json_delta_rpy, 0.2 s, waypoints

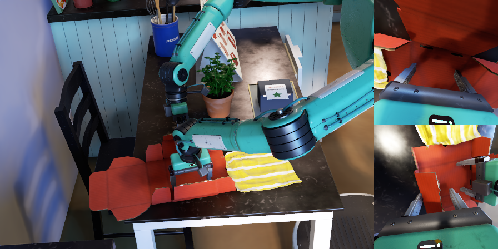R 673 67 97, -5 25 -97, -16 95 26, 70. L 648 197 16, 4 -17 -99, 97 24 0, 99. Base. Camera 559 1400 1043, 6 -83 -56, -100 -2 -8

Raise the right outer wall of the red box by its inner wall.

{"right": {"position": {"x": -1.1, "y": 12.7, "z": 20.1}, "rotation": {"roll": -6.9, "pitch": -1.3, "yaw": 0.1}, "grip": 0.63}, "left": {"position": {"x": -0.9, "y": 0.1, "z": -9.4}, "rotation": {"roll": 0.0, "pitch": 0.2, "yaw": -0.5}, "grip": 0.91}}
